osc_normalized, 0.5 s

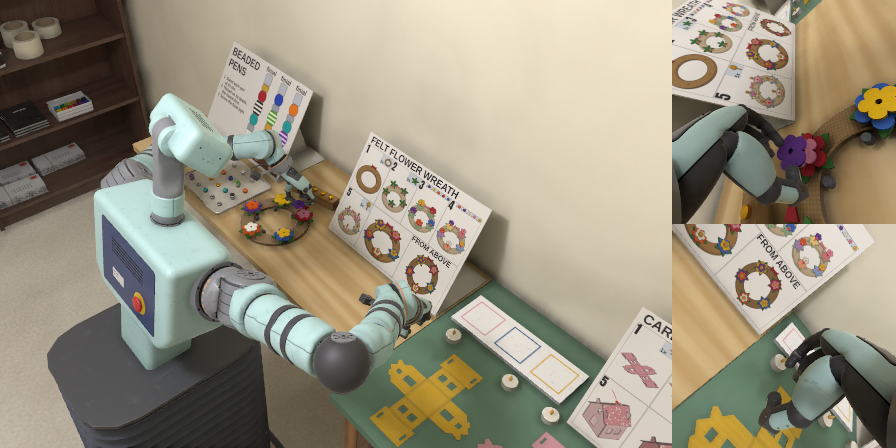R 423 -386 112, 1 0 -100, 99 10 1, 21, tips 13 16 91, 14 63 91, 5 37 62. L 532 170 53, 2 -4 -100, -48 88 -4, 16, tips 14 -18 90, 14 -57 91, 5 -37 59. Base. Camera -312 -992 1253, 48 57 -66, 77 -64 0

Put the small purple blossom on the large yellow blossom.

[0.000, 0.000, 0.000, 0.000, 0.000, 0.000, 0.48, 0.000, 0.000, 0.000, 0.000, 0.000, 0.000, 0.000, 0.000, 0.000, 0.023, 0.429, 0.008, -0.001, 0.003, 0.021, 0.63, 0.000, 0.000, 0.000, 0.000, 0.000, 0.000, 0.000, 0.000, 0.000, 0.000, 0.000, 0.000]
